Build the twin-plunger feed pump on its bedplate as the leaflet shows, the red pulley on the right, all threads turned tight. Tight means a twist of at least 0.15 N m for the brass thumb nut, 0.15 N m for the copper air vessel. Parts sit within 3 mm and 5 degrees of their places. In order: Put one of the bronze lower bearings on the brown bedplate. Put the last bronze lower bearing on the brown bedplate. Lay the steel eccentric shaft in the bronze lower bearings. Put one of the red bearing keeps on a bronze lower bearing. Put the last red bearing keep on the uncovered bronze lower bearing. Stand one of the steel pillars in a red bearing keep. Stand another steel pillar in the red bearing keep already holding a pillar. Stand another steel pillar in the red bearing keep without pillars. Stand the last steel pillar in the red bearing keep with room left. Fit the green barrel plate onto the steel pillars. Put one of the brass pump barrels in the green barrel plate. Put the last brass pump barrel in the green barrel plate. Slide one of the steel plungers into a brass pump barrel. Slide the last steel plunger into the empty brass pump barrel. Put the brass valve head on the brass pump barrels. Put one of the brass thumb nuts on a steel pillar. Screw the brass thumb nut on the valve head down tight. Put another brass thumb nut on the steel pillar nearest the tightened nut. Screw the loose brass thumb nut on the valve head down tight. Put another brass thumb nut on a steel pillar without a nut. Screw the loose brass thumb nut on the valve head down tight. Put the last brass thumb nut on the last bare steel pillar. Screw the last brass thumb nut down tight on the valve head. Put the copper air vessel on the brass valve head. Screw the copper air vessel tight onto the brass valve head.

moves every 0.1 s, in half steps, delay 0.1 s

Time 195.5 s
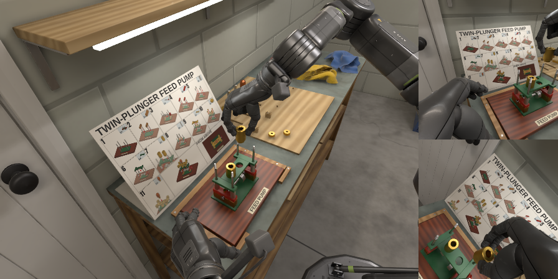C541 R512601364500600500404500528019t515529624i524563625m506563626r490543556l478541551e585551419 L494615306529579554573518434096t515512623i521394624m504394625r487393622l472396602e539598200

R501568499
R503564503e489526506
R503546503e493518505
R503522500e497508503
hold
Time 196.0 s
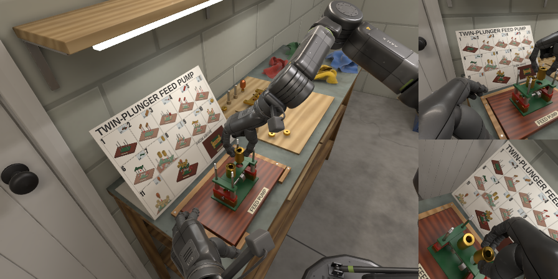C541 R512616363500600500404500528019t515529624i524563626m506563626r490543556l478541551e582557420 L494615307529579554573518434096t515512623i521394624m504394625r487393622l472396602e539598200

hold
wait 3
R503498503
R503498506
hold
hold
